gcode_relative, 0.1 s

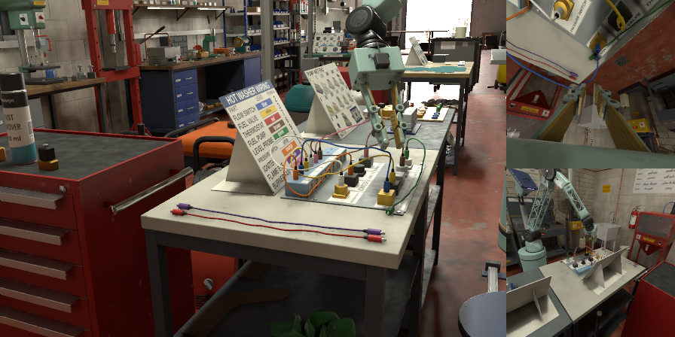R 674 -273 1040, 50 45 -74, -67 74 0, 26. Base. Camera 1791 190 1315, -75 -59 -28, -61 79 -3

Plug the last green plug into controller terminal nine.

G91 G1 X4.9 Y3.5 Z-13.4 A-0.1 B0.0 C-1.4 S25.6
